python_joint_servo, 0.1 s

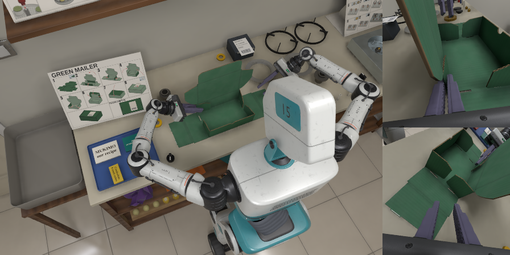R joints 81 62 -84 83 -49 72 -113, 504 -229 74, 2 72 -69, 80 40 44, 32. L joints 75 45 -88 74 -39 59 -84, 539 95 30, 0 -85 -53, -100 0 0, 6. Torso joints 327. Base. Camera -202 395 1280, 46 -16 -87, -36 -93 -2
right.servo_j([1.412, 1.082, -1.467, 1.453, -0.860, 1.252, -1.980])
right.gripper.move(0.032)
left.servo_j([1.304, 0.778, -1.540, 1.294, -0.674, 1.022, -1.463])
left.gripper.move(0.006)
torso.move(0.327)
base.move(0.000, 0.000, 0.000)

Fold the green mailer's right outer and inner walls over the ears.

right.servo_j([1.386, 1.155, -1.411, 1.470, -0.916, 1.278, -2.322])
right.gripper.move(0.017)
left.servo_j([1.303, 0.778, -1.543, 1.296, -0.679, 1.016, -1.463])
left.gripper.move(0.000)
torso.move(0.328)
